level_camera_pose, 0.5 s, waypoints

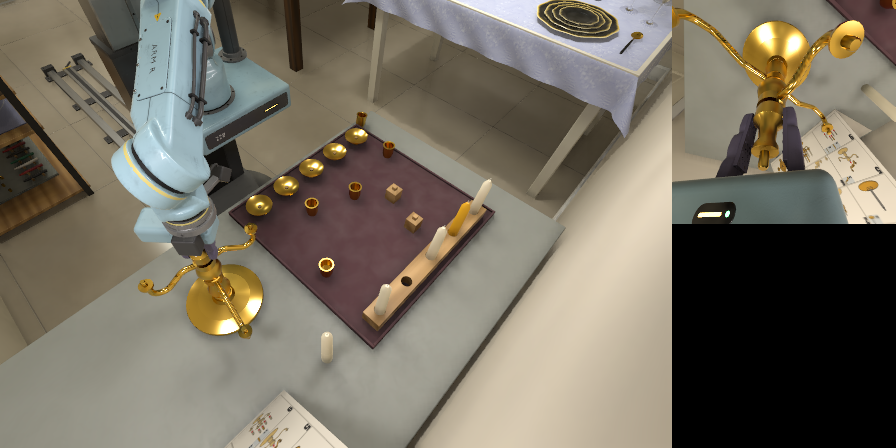R -191 497 294, 0 100 0, 100 0 -3, 31. Camera 684, 2 82 58, 100 -2 0
R452624324500600500600500497031

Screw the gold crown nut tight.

R451624321500600500559500420000
